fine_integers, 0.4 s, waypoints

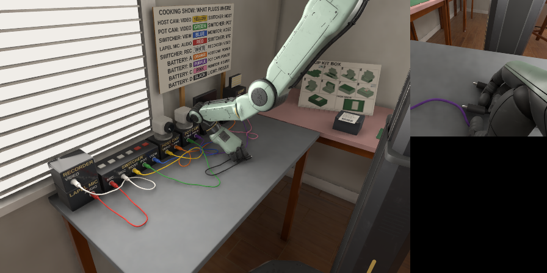R 417 -189 -2, -10 -46 -88, -95 31 -5, 10, tips 22 35 128, 24 76 130, 8 52 90, -14 49 79. Base. Camera 24 727 635, 46 -75 -48, -85 -53 1
41657,-18922,-182,15953,-22328,4583,981,2241,3542,12847,2382,7625,12966,784,5241,8994,-1371,4859,7930,0,0,0

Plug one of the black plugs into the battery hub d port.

41685,-18936,-276,15956,-22326,4606,547,2241,3945,12846,2414,7289,13076,853,5253,8967,-1370,4890,7854,3,0,0
